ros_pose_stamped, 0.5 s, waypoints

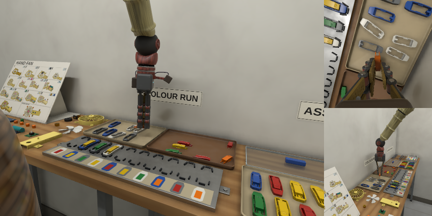R 661 57 61, -1 2 -100, 93 37 0, 13. Base. Camera 85 -257 267, 90 38 -22, 40 -92 4
pose: {position: {x: 0.6609, y: 0.0572, z: 0.0606}, orientation: {x: -0.560, y: -0.828, z: -0.006, w: 0.008}}
gripper: {position: 0.0133}
base: {forward: 0.0000, left: 0.0000, turn_left: 0.000}

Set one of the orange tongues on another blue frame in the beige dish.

pose: {position: {x: 0.6822, y: 0.1435, z: 0.0598}, orientation: {x: -0.869, y: -0.493, z: -0.009, w: 0.025}}
gripper: {position: 0.0086}
